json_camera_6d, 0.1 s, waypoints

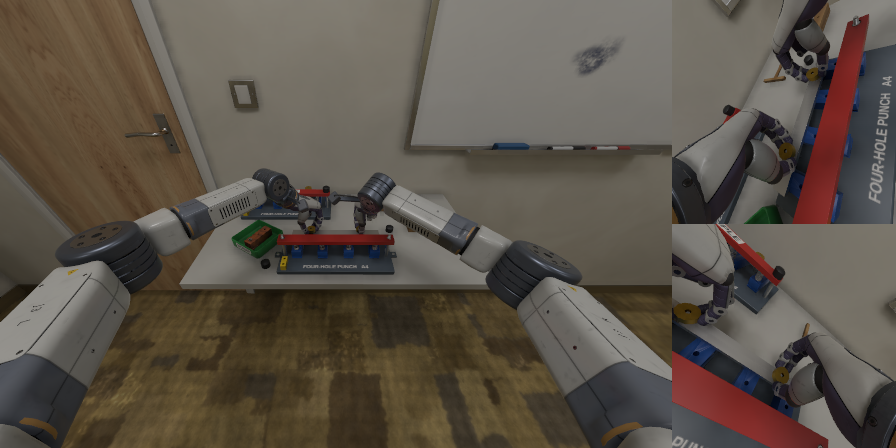R 79 14 746, 0 78 62, -3 -62 78, 19, tips 15 30 124, 24 63 125, 5 64 125, -10 41 57, -21 41 52. L -81 14 747, -1 78 62, -70 44 -56, 20, tips 16 -29 124, 24 -63 125, 6 -63 125, -9 -41 58, -21 -40 52. Base. Head 0 38. Camera 528, 0 -79 -62
{"right": {"position": [0.079, 0.014, 0.746], "rotation": [-1.000, 0.017, -0.022, -0.027, -0.619, 0.785], "gripper": 0.019, "thumb": [0.015, 0.030, 0.124], "index": [0.024, 0.063, 0.125], "middle": [0.005, 0.064, 0.125], "ring": [-0.010, 0.041, 0.057], "little": [-0.021, 0.041, 0.052]}, "left": {"position": [-0.081, 0.014, 0.747], "rotation": [0.716, 0.438, -0.543, -0.698, 0.440, -0.565], "gripper": 0.020, "thumb": [0.016, -0.029, 0.124], "index": [0.024, -0.063, 0.125], "middle": [0.006, -0.063, 0.125], "ring": [-0.009, -0.041, 0.058], "little": [-0.021, -0.040, 0.052]}, "base": [0.000, 0.000, 0.000], "head": [0.003, 0.666]}

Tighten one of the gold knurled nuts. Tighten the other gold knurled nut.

{"right": {"position": [0.079, 0.014, 0.747], "rotation": [-0.942, -0.208, 0.265, 0.337, -0.583, 0.740], "gripper": 0.005, "thumb": [0.017, 0.047, 0.119], "index": [0.022, 0.055, 0.123], "middle": [0.006, 0.055, 0.122], "ring": [-0.010, 0.041, 0.057], "little": [-0.021, 0.041, 0.051]}, "left": {"position": [-0.080, 0.014, 0.747], "rotation": [0.414, 0.564, -0.715, -0.910, 0.249, -0.331], "gripper": 0.005, "thumb": [0.016, -0.038, 0.122], "index": [0.023, -0.058, 0.124], "middle": [0.006, -0.058, 0.123], "ring": [-0.010, -0.042, 0.057], "little": [-0.021, -0.040, 0.053]}, "base": [0.000, 0.000, 0.000], "head": [-0.005, 0.667]}
